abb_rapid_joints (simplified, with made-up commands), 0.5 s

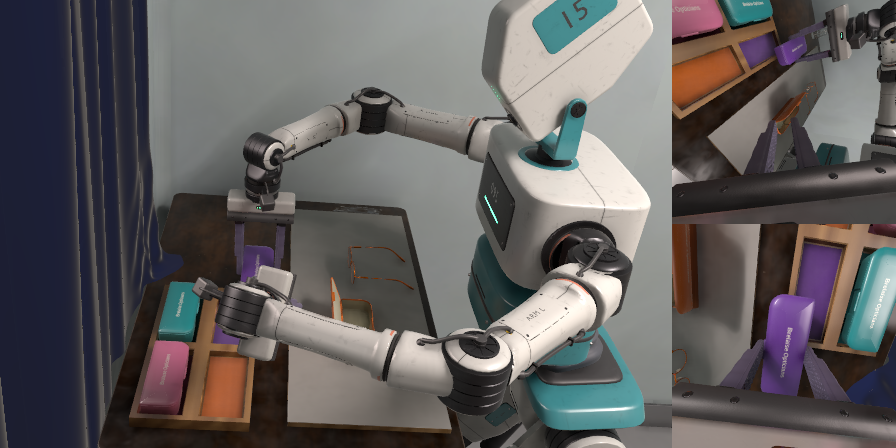R joints 92 29 -95 76 -87 87 -42, 546 -166 77, -1 0 -100, 100 -1 -1, 64. L joints 88 47 -87 70 -37 88 2, 489 157 193, -28 -77 -57, -20 -54 82, 24. Torso joints 272. Base. Camera 541 1197 940, -9 -87 -48, -99 5 10
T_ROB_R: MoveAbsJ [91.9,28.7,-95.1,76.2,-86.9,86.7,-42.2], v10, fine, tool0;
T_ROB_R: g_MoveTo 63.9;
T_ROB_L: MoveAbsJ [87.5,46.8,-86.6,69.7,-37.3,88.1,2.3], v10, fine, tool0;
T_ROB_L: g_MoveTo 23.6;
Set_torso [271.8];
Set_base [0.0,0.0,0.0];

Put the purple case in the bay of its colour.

T_ROB_R: MoveAbsJ [89.9,9.6,-94.5,53.9,-87.3,86.2,-45.3], v200, fine, tool0;
T_ROB_R: g_MoveTo 53.9;
T_ROB_L: MoveAbsJ [87.5,46.8,-86.5,69.8,-37.2,88.1,2.3], v10, fine, tool0;
Set_base [-0.2,0.1,0.0];
